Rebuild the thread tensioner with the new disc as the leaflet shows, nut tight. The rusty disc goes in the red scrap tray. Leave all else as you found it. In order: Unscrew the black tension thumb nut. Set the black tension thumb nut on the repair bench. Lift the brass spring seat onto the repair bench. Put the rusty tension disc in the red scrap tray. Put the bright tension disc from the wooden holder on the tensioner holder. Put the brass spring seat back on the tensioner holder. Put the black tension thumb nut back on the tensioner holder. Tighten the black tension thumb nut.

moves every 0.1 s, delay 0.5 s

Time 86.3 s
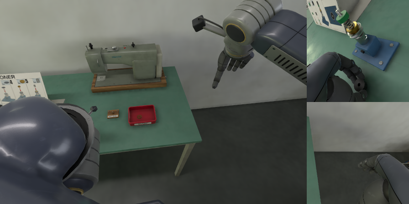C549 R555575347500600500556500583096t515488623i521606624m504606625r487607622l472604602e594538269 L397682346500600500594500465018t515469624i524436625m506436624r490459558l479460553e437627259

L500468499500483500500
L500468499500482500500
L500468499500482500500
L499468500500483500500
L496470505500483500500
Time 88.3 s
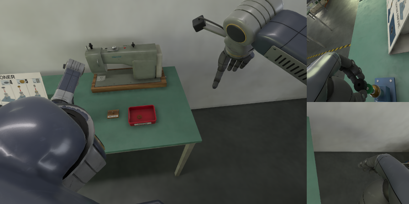C549 R555575347500600500556500583096t515488623i521606624m504606625r487607622l472604602e595538268 L386648367500600500580500560018t515469624i524436625m506436624r490458556l478458551e415602305

L502508498
L501506499
L501503499
L501501498
Li498509497m500507498r500499500
hold
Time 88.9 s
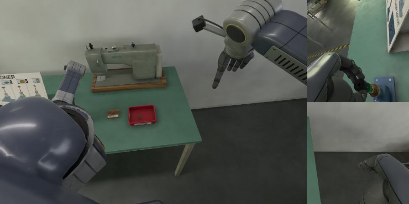C549 R555575347500600500556500583096t515488623i521606624m504606625r487607622l472604602e595538268 L387650367500600500580500560018t515469624i524436625m506436624r490458556l478458551e416603305

L501500498500503500500
L500500498500523500500
L500499498500544499500
L500499498500553499500
L500500498501555500500
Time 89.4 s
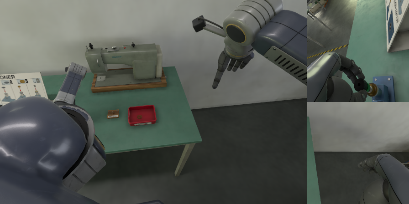C549 R555575347500600500556500583096t515488623i521606624m504606625r487607622l472604602e595538268 L387651367500600500580500560018t515469624i524436625m506436625r490457556l478458551e416603305

L501500498501556500500
L501499498500556500500
L501499499500554500500
L501500499501553499500
L501500498501548499500
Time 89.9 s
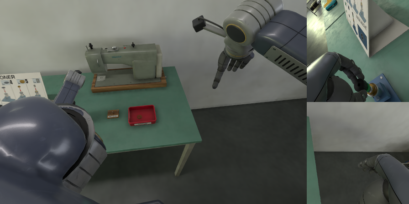C549 R555575347500600500556500583096t515488623i521606624m504606625r487607622l472604602e595538269 L387651367500600500600500500018t516469624i524436625m506437625r490457556l478458551e411607291

L500500498500542500500
L500500498500540500500e489483498
L500500498500539499500
L499499499500539499500
L499499499500541500500e501503525
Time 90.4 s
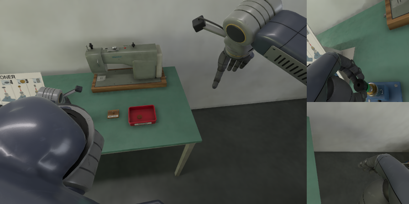C549 R555575347500600500556500583096t515488623i521606624m504606625r487607622l472604602e595539269 L387651367500600500552500415018t515469624i524436625m506436625r490457556l478458551e405604267

L499499499501545500500e506509536
L499499499500547500500e506502546
L500500499500548500500
L500499499500547500500t499486496m500506498
L500498499500536500500t500493498i499504499m500503499e508482550
